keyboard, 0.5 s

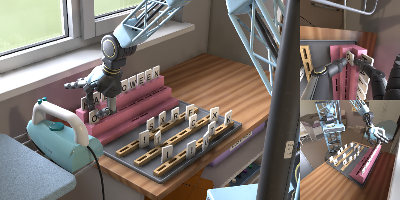R -171 697 1346, -30 92 25, -70 -40 59, 18, tips 0 -21 176, 30 127 155, 0 20 178, -30 127 155. Camera 823, 1 44 90, 100 -2 0

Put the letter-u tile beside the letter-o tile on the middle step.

> d100 r10 s15 k1 q2 l1
